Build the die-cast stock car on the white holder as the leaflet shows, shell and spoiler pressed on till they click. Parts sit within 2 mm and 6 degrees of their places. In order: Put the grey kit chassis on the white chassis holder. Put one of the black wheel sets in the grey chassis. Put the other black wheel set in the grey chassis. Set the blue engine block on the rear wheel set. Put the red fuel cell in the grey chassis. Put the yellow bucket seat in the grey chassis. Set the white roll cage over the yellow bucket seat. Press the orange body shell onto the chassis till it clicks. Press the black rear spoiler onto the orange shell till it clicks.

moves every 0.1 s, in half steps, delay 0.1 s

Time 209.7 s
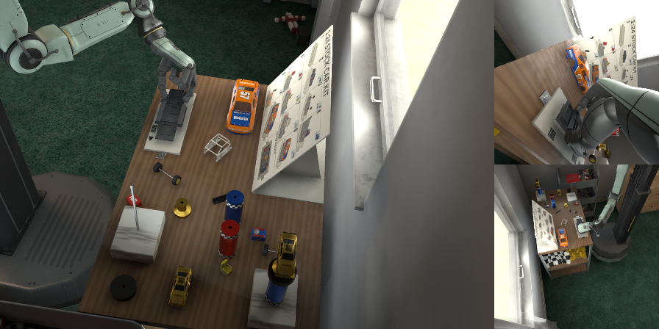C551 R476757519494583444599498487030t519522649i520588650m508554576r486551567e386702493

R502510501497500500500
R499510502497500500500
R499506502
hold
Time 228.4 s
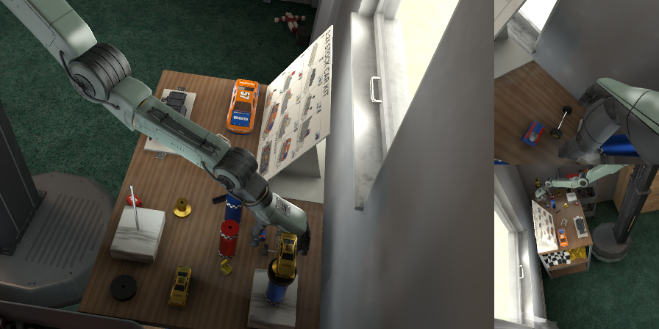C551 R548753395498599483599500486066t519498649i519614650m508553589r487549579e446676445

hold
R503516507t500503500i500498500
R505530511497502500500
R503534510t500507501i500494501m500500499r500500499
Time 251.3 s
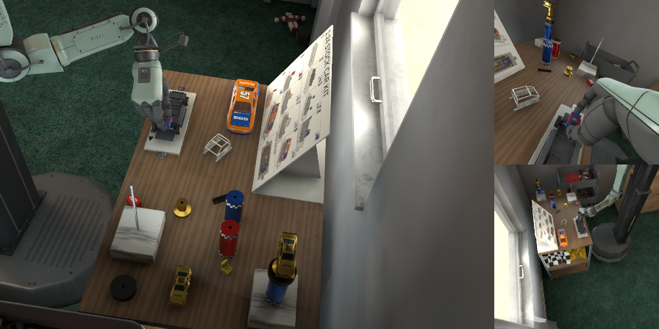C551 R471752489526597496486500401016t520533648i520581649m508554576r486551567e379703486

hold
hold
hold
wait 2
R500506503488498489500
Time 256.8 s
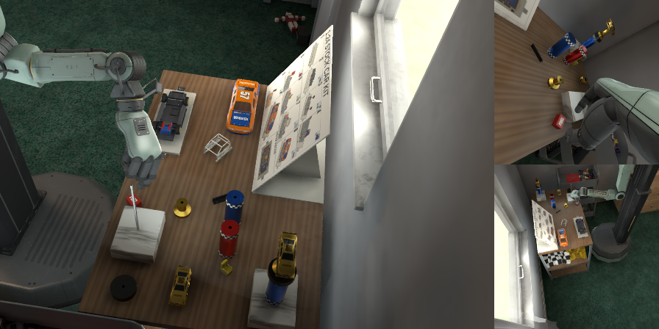C551 R459745433470592477562501422025t519525648i519587650m508552589r487549579e372703486

R497520483495492504500
hold
hold
hold
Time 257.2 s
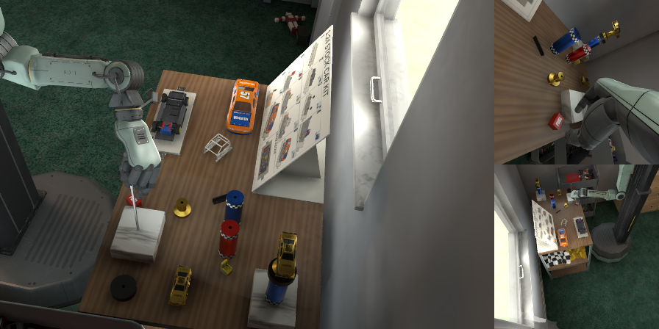C551 R458748429468591473566500425025t519525648i519587650m508552589r487549579e371703487

hold
hold
R500522500
R500544500
R500552500499500502500
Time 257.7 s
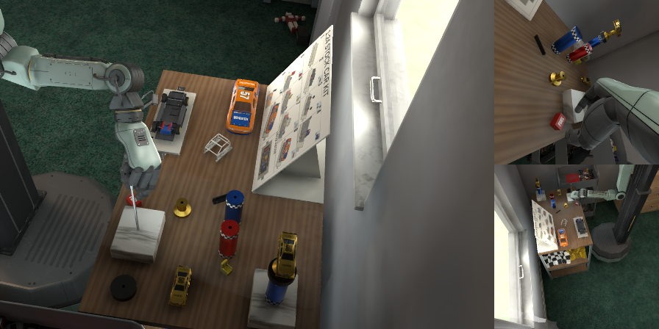C551 R458752429468591473566500425025t519525648i519587650m508552589r487549579e371703487

R500548500
R500538500
R500528500
R500516500
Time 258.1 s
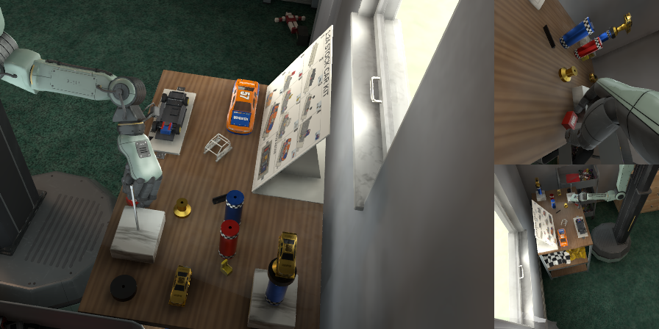C551 R458761429467590472566500424025t519525648i519587650m508552589r487549579e371703487

hold
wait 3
Rt500503500i500497500
R500498500t500504500i500496500
Ri500496500
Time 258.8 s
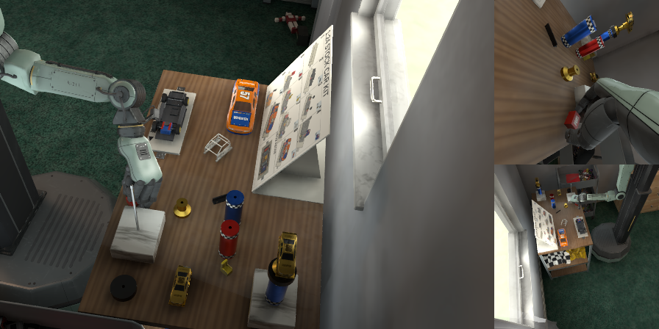C551 R458762429468590472566500424024t519527648i519586650m508552589r487549579e371703487

Rt500503500i500496500
Rt500503500i501496500
Ri501496500
Rt500503500i501495500
Rt500502500i500497500
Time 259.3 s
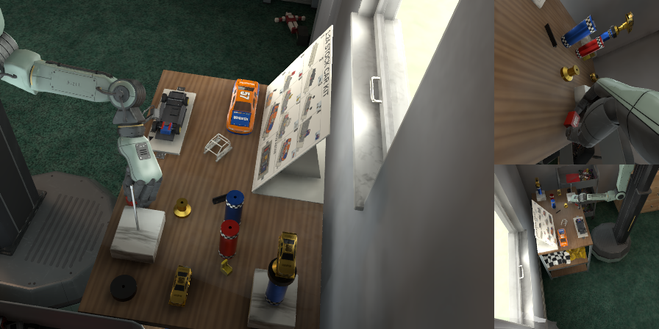C551 R458762429468590472566500424018t520530648i520581650m508552589r487549579e371703487

Rt501507498i501493498m500500497r500500498
Rt501512497i501489497m500500496r500500496
R500490503
R500472507t501512497i501488497m500500496r500500497
R504462525500494500500t501512498m500500496r500500497
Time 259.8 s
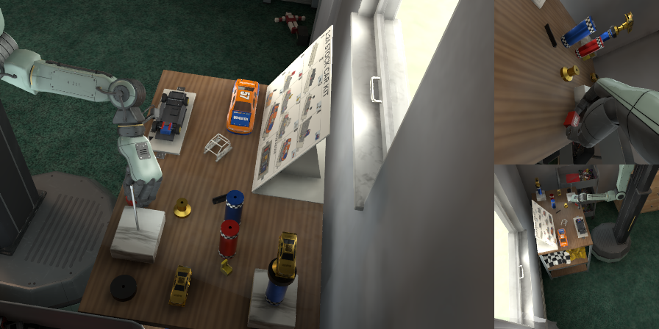C551 R459761430468590472566500424016t520532648i520580650m508552586r487549576e371703487

R510460556500488500500m500500496r500500497
R514464581500484500500m500500496r500501497
R517472595500480500500m500500496r500501497
R516480602502478501500
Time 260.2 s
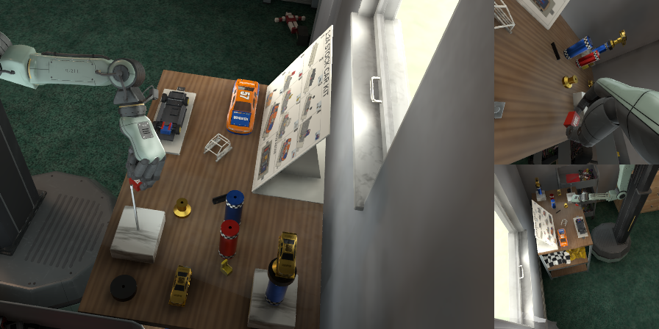C551 R461753441471590469571499430015t520532648i520580650m508552581r487549572e367703486

R519484606502478501500m500501497r500501497
R520486604502478501500
R520488604503478500500
R520490607503476500500m500501499r500501498
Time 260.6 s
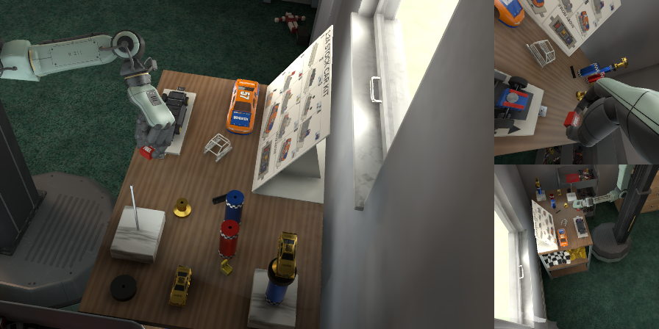C551 R465749463476590464582499443016t520532648i520580650m508553577r487551569e367703483

R519494609502476501500
R517496607503478502500
R520498607503478502500
R520500607502478501500
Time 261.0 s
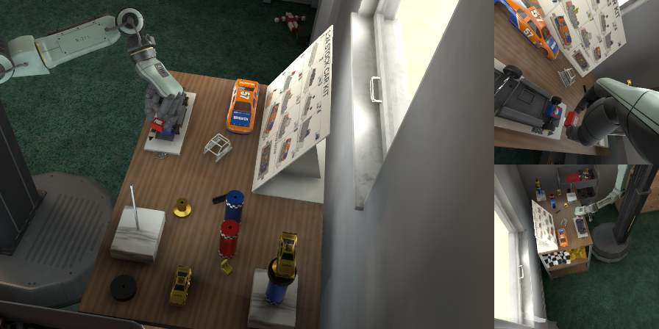C551 R469747486483590460591499459016t520532648i520580650m508554576r487552567e372703483

R520502607503476500500
R519504601503478500500
R517508595502480501500
R515510584502482501500
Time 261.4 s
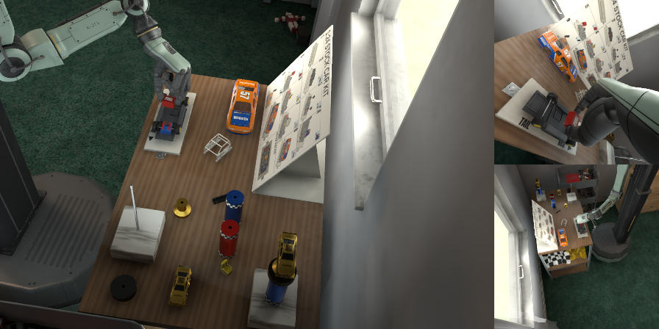C551 R473747509490590458597499475016t520532648i520580650m508554576r487552567e380703487

R512514570503484500500
R510522549503488500500
R506526526
R502522511
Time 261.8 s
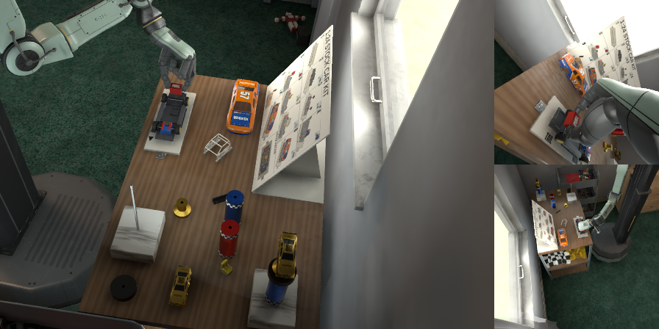C551 R476751524494590457599500486016t520532648i520580650m508554576r487552567e385703492

R500510503
R500502500502500501500
hold
hold
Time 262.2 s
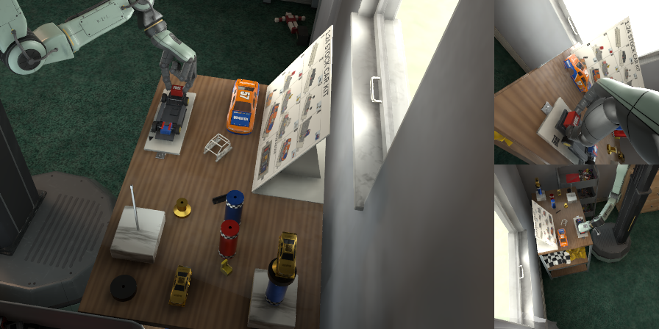C551 R476754526494590458599500487016t520532648i520580650m508554576r487552567e385703492

hold
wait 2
R502502501494498505500
R503504502488498511500
R504504505486500512500
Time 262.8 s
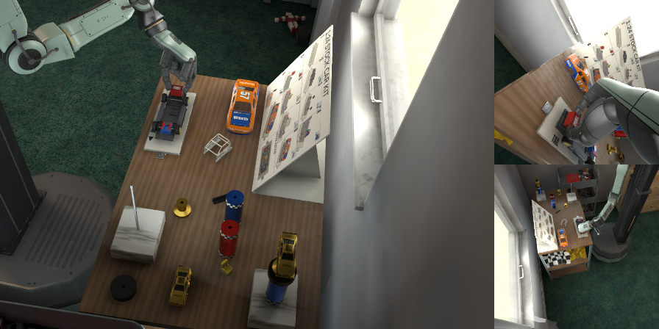C551 R477754525493590456599502487016t520532648i520580650m508554576r487552567e386702493

R502506504486500512500
R502506501491500509500
R500506500
R502506501
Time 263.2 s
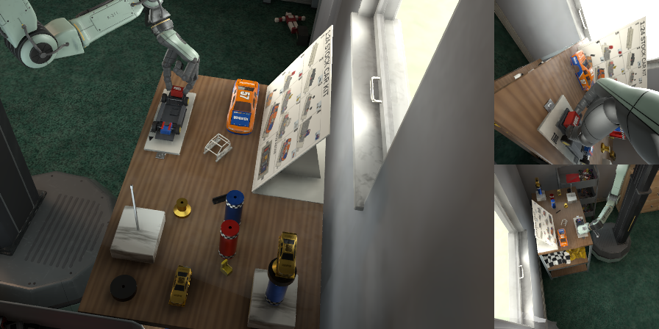C551 R477755526486584448599509487016t520532648i520580650m508554576r487552567e391701498

R503504502505500496500
R500500500510500490500
R493502495515498486500
R495502494514498488500
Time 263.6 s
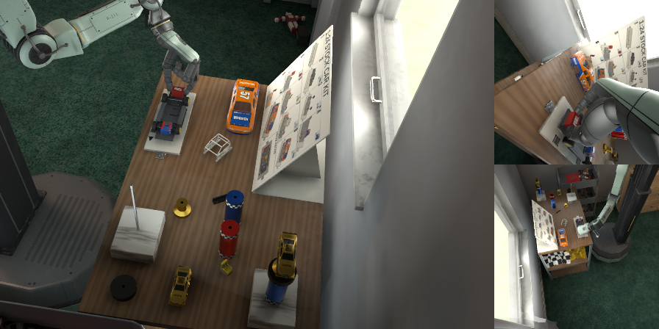C551 R477756526488586451599506487016t520532649i520580650m508554576r487552567e390702496

R496502495510500490500
R498502499
R500502500501500498500
hold
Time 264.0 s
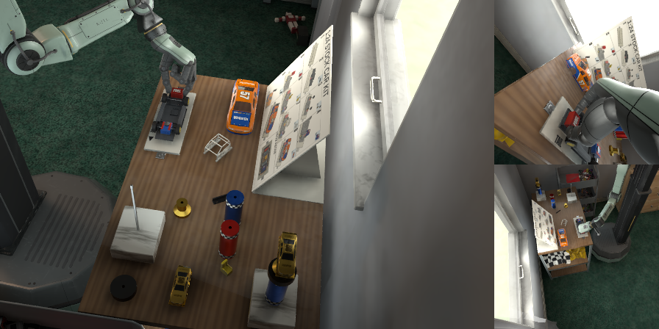C551 R477756525495590458599500488016t520532649i520580650m508554576r487552567e385703492

hold
hold
Rt501506499i501494499
Rt499500500i500499500
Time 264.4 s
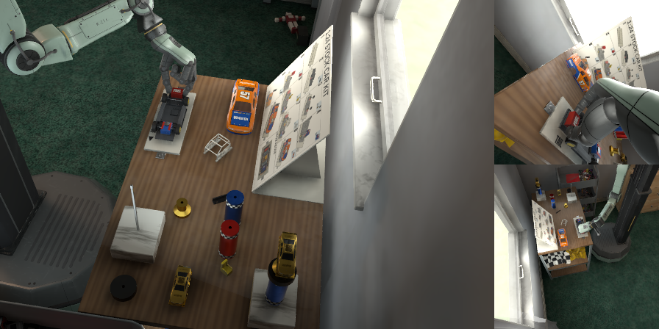C551 R477756525495590458599500488016t520532649i520580650m508554576r487552567e385703492

Rt500499500i500501500
hold
Rt501499500i500501500
Ri500501500
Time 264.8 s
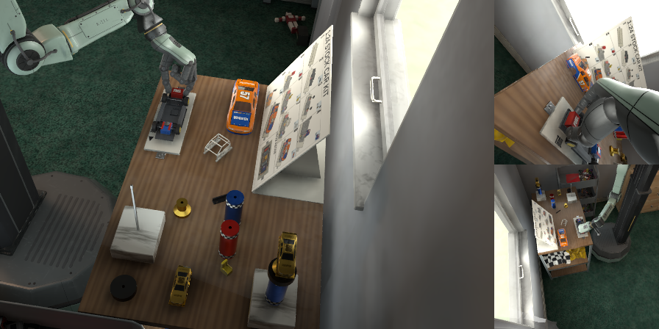C551 R477757525495590458599500488019t519530649i520581650m508554576r487552567e385703492

Rt500495500i499505500m500500501r500500501
Rt500492500i499508500m500499506r500498506
Rt500490500i500511500m500498509r500497508
Rm500498509r500497508
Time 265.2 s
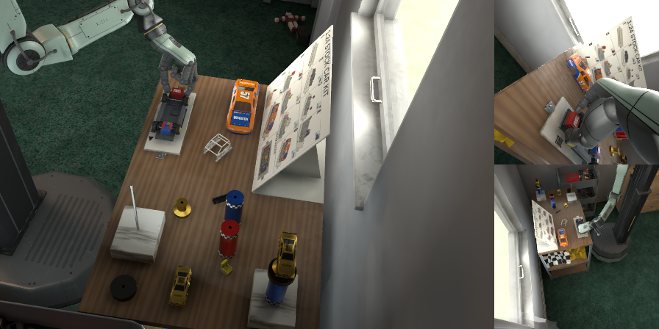C551 R477757525495590458599500488027t519524649i519588650m508553579r487550570e385703492

Ri500504500m499500507r500499506
Rm499500505r500500504
Rr500500503
hold
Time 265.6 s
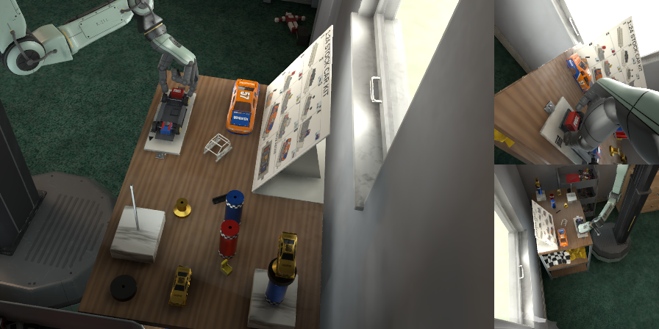C551 R477757525495590458599500488035t520519649i519593650m508552589r487548579e385703492

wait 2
R500478497t500504500i500496500
R501454491503500500500t500507500i500493500
R507438469507504500500t500510500i501490500
R513432443510506500500t500511500i501489500
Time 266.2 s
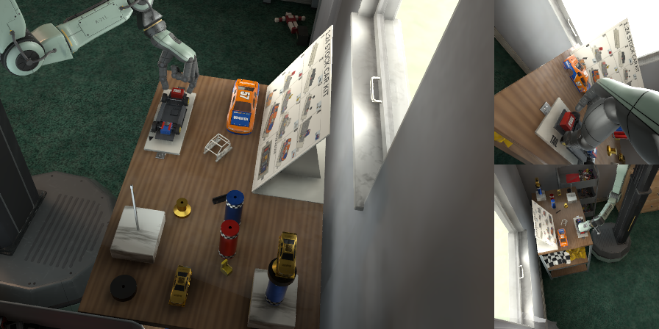C551 R477752525495591458599499488031t520522649i520591650m507552589r487548579e384703491

R516436421516508499500t500500499i500498500
R519444411520510497500t500504499i500494499m500500499r500500499
R519456406521512495500t499500500i500497500m500501500r500500501
R519466406521512495500t500502501i500495500
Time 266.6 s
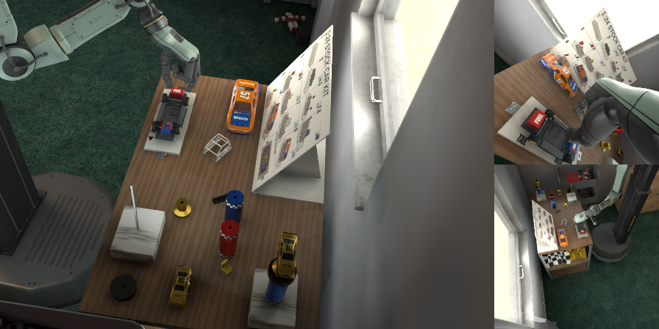C551 R480738509494595470598500482020t520528648i520583650m508552589r487548579e380703487

R518474408519512494500t500502500r500500501
R519478411519512494500t500504500m500500501
R519482411519512494500t500505499i500495499m501500500r500500499
R519486411517512493500t500500501i500499500m500500501
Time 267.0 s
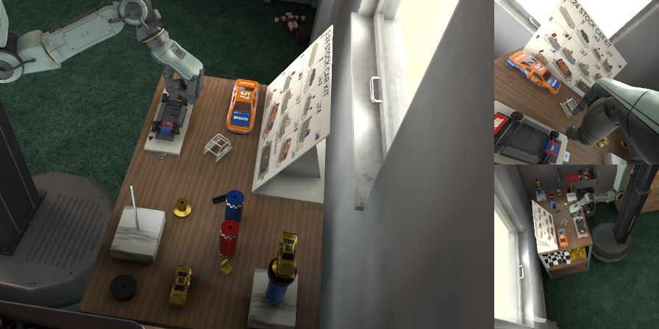C551 R484732490496599487596500473015t520531648i521578650m508553589r487548580e377703485

R519488411517512493500t500499500
R520490409517510493500t500500501i500502500
R519492406519510491500t500502500r500500501
R519494403521512491500
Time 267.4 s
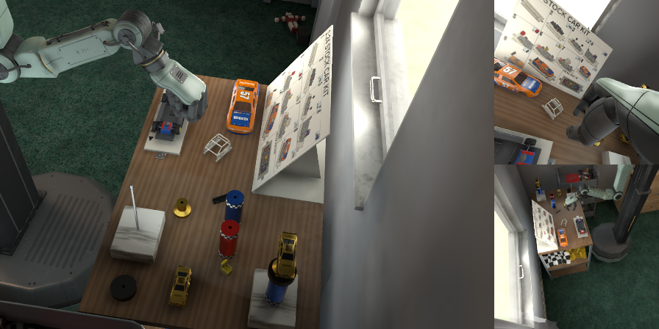C551 R489729470501600502594500465014t519532649i521577650m508553590r487548579e379703485

R518496401521514491500
R521498397520514489500
R521502393520514489500
R521506393521514488500
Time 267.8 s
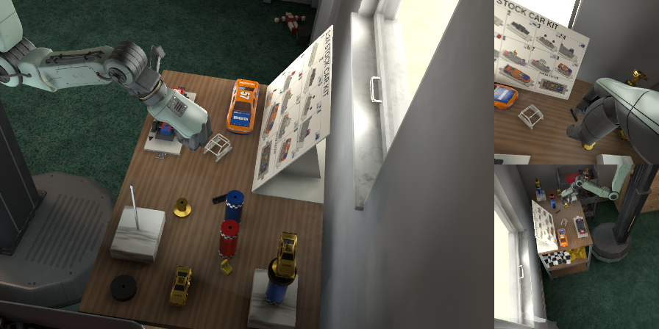C551 R493728449509598519590500457012t520534649i521577650m508553590r487548580e386703481

R521510393521514488500
R521510393521514488500
R519512393519514487500
R517514395518514485500
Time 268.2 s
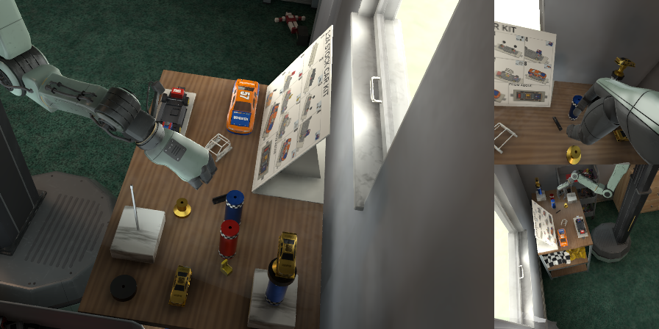C551 R499730426520592534585500448012t520534649i521578650m508553590r487548580e394701471

R517514395518514485500
R516518397518514485500
R516524404518512485500
R517532417516512487500
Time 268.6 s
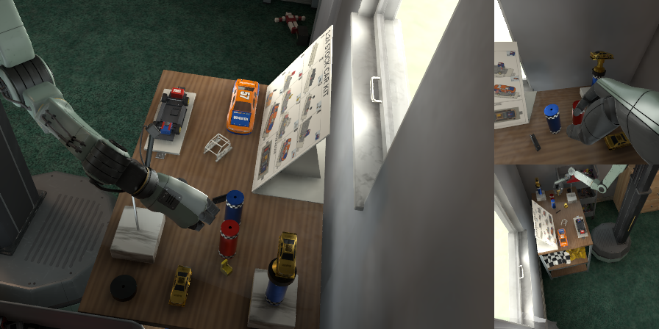C551 R503732403534583544580500440012t520534649i521578650m508553590r487548580e401696457

R517540431512510489500
R516546443510510490500
R515548454507508493500
R511550464506506495500
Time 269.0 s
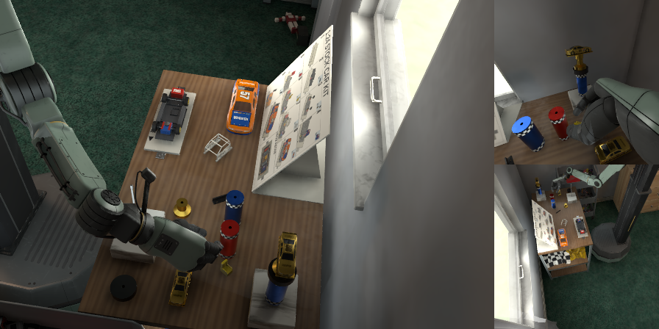C551 R507740386545574551575500434012t520534649i521578650m508553590r487548580e406690444

R507544473
R504538481500502500500
R503524492
hold
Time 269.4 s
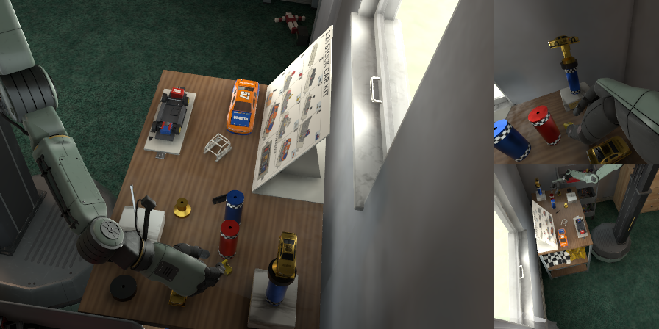C551 R508749379548570552574500432012t520534649i521578650m508553590r487548580e411683435

hold
hold
R500500500
hold
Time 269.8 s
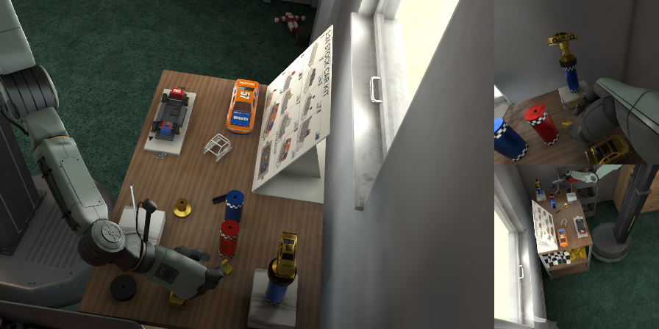C551 R508751379548571552573500432012t519534649i521578650m508553590r487548580e411683434

hold
hold
R514512512500502500500t500504500i500499501
R527524524501504498500t500502499i499501500
R528530527501504498500t500505499i500496499m500500498r500500499
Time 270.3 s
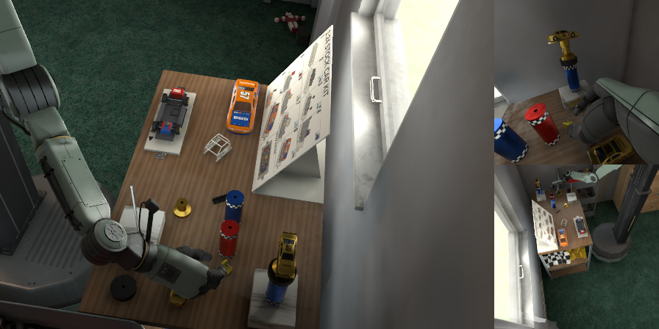C551 R510752381549571552573500431010t520536649i521578650m508553590r487548580e412683435

R521532522498504499500t500501500i500498500m500500499
R512530514t500501500i500498500
R505524506500502500500t501505499i501495499m500500498r500501498
R502514501t501511497i502489497m500500496r500500496
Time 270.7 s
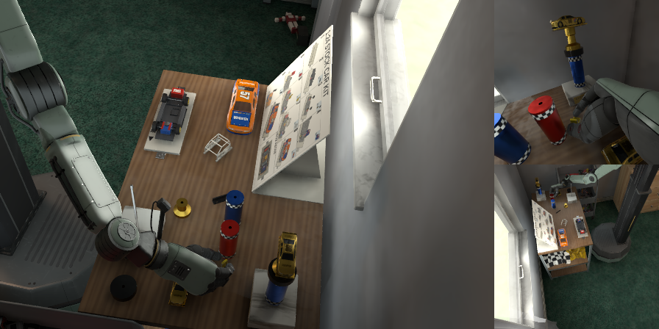C551 R514759385550570550571499430007t520538648i521575650m508553589r487548579e415682435

Rt500499500i500501500m500500501r500500501
Rt500501500i500499500m500500501r500500501
Rt499493502i499506502m500500503r500500503
hold
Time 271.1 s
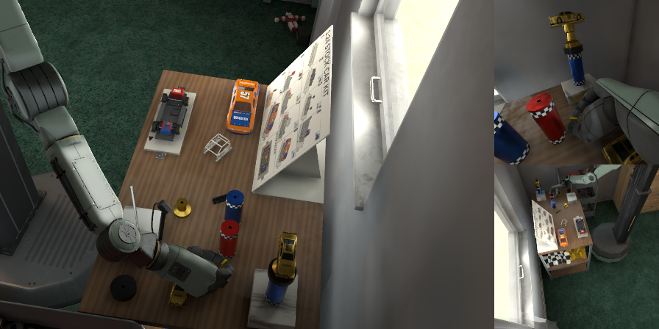C551 R515760385550570550571500429002t520542648i522571649m508553588r487548579e416680434

hold
Rt500499500
hold
Rt500502500i500499500
Rt500505500i500495500
hold
Rt500504500i500495500
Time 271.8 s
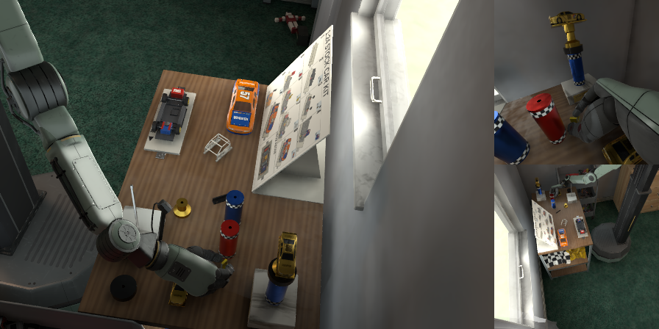C551 R515760385550570550571500429004t520540649i521573650m508553589r487548580e416680434

Rt500504500i501495500
Rt500504500i501495500
Rt500504500i501495500
Rt500501499i500497499
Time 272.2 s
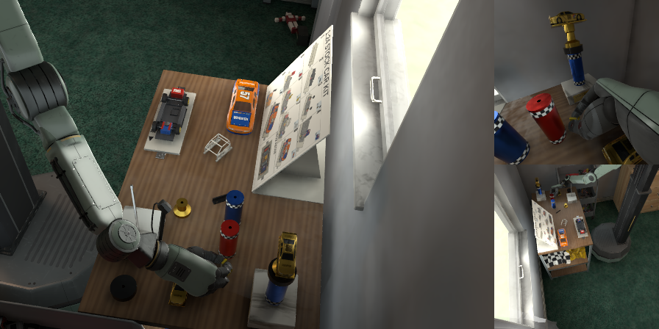C551 R515760385550570550571500429000t520544649i522568651m508553589r487548580e416680434

Rt500506498i501493497m500500498r500500498
Rt501511496i502489495m500500496r500500496
R500496500t501513496i502488496
R500478497m500500496r500500496
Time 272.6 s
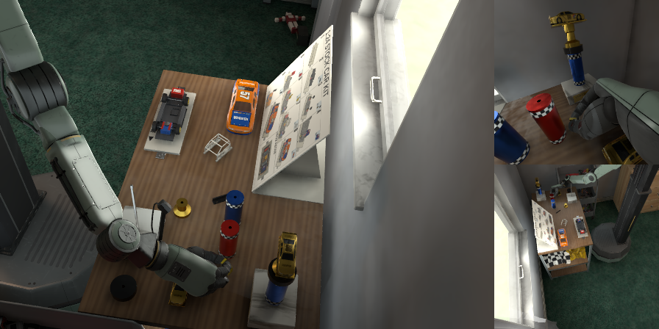C551 R515760385550570550571500429000t519545648i522565650m508553587r487548578e416680434

R496460495m500500496r500500497
R491444496t502512496m500500496r500500497
R488436496m500500496r500501497
R488434499500502500500
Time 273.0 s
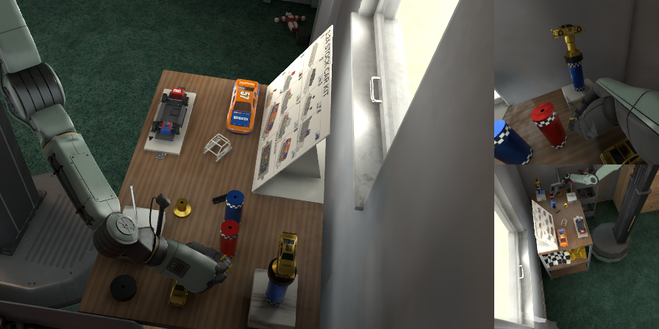C551 R514752384550571550571500429000t519546648i522565650m508553582r487548574e412685438

R488432511m500500496r500501497
R488432521500502500500
R489430529500504500500m500501497r500501497
R491430540501504498500
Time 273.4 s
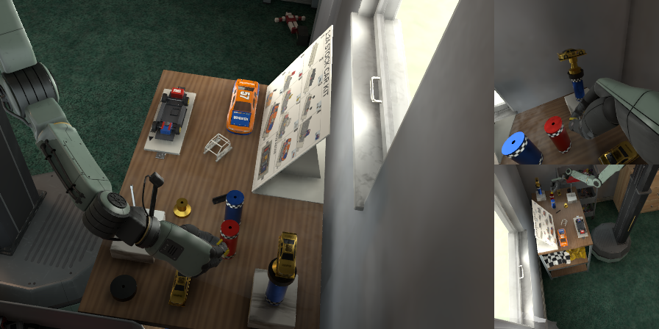C551 R511737386551571548569499428000t519546648i522565650m508553578r487550570e407691446

R492432550501506498500
R491430562501506498500m500500499r500501499
R489426571500508500500
R487426574500510500500
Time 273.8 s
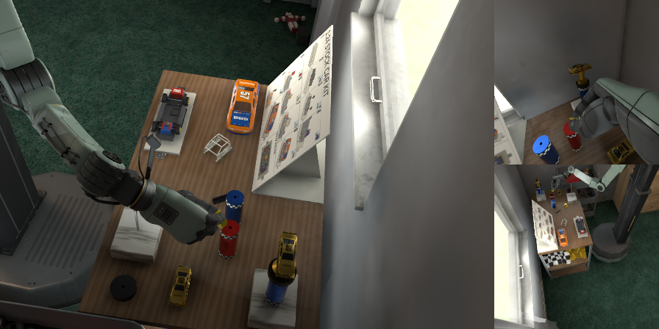C551 R509722396554571545565499424000t519546648i522565650m508554576r487551568e401696456

R484426579501512498500
R480430581503514500500
R476432583503516500500
R475438588501518498500
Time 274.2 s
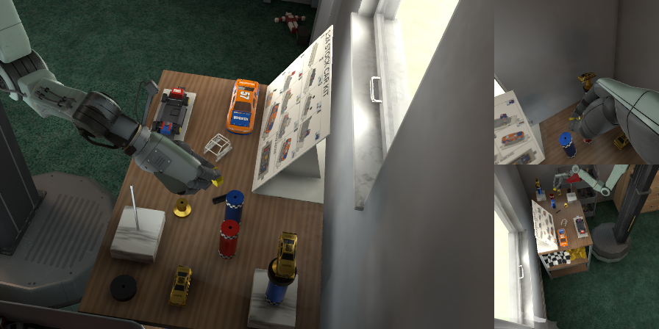C551 R505705413558571539557499418000t519546648i522565650m508554576r487551568e394700469

R475446592500520500500
R474456596502520501500
R473464598503518500500
R475476592503518500500
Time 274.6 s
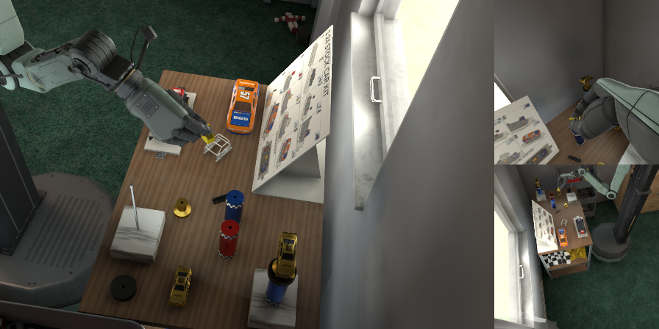C551 R500694429564571530544498410000t519546648i522565650m508554576r487551568e385703480

R476488583502518501500
R478494577500516500500
R478502573500514500500
R481510569502514501500
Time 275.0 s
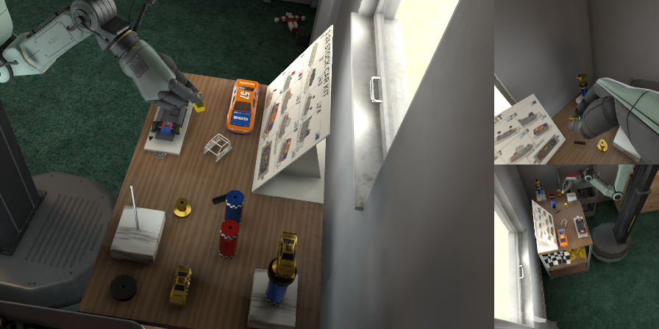C551 R493689450568570520528499404000t519546648i522565650m508554576r487551568e376703485

R482514568502514501500
R482520568502514501500
R482528568502514501500
R483534569499514502500
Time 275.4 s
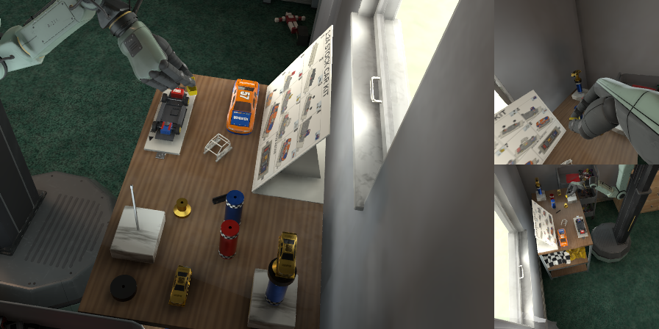C551 R489691464570570511516500401000t519546648i522565650m508554576r487551568e369703485

R482542571499514502500
R481550569502514501500
R481560569502514501500
R481572572500514503500
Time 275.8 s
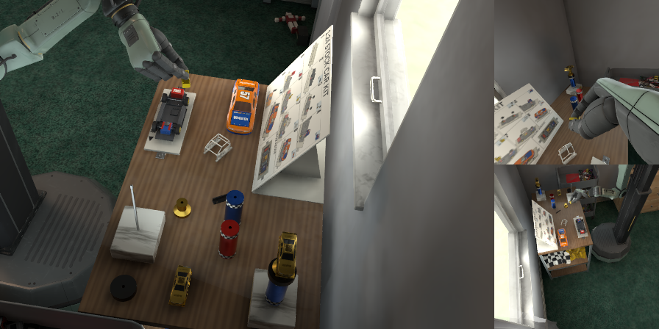C551 R485698477572570503506499400000t519546648i522565650m508554576r487551568e367703481

R481584572500514503500
R482592568500514503500
R482596563500512503500t503512496
R483596559502508504500
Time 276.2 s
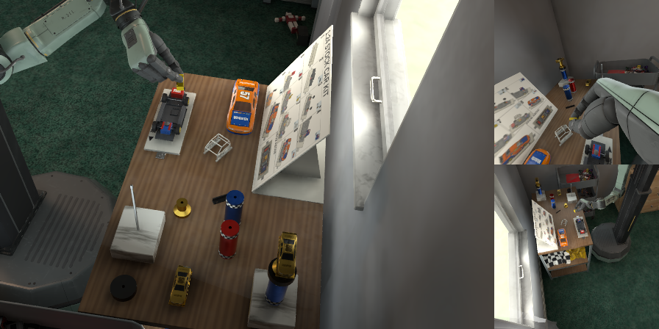C551 R480716493572569493492499400000t519546648i522565650m508554576r487551568e370703480

R484594555502506504500
R487592547500504503500
R489584536500502503500
R490572528
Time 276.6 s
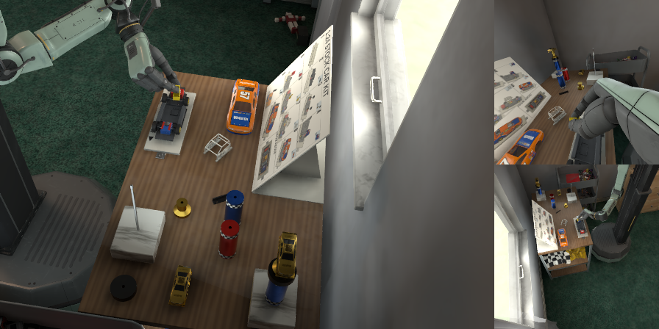C551 R476736504571569489486499401000t520546648i522565650m508554576r487551568e375703483

R493558520503500502500
R496546512
R497534505
R499516502
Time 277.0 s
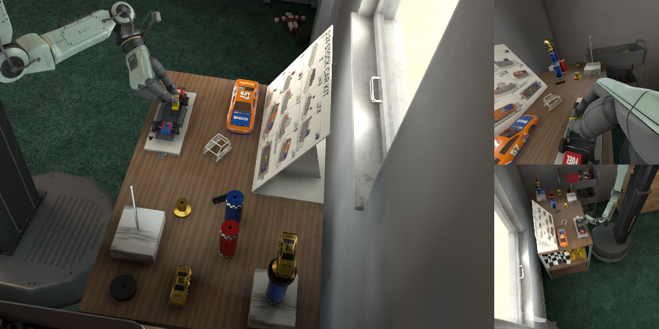C551 R475750509571570489485500401000t520546648i522565650m508554576r487551568e377703485

R500504500
hold
hold
hold
hold
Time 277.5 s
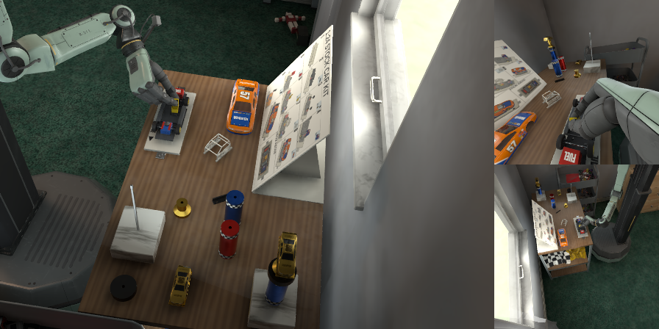C551 R475752509570570490485500401000t520546648i522565650m508554576r487551568e377703485

hold
R503500502494506508500
R505500506490512515500
R507500507487514518500
R505502506489512516500
